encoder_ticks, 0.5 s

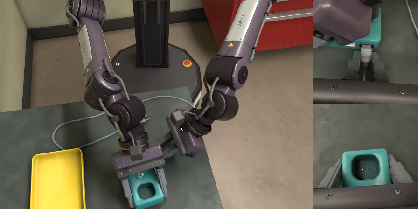R joints 82 -7 -34 18 -36 -41 47, 837 -10 22, 67 21 -72, 30 -95 0, 70. L joints 103 16 -119 49 -29 45 81, 724 18 20, 21 -67 -72, -95 -30 0, 18. Torso joints 521. Camera 1090 9 786, -56 1 -83, 1 100 0
2979,1970,1657,2249,1643,1583,2579,70,3218,2225,699,2610,1722,2558,2971,18,521

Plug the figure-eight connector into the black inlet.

2967,1963,1646,2276,1657,1559,2619,60,3209,2208,706,2599,1728,2554,2973,0,521
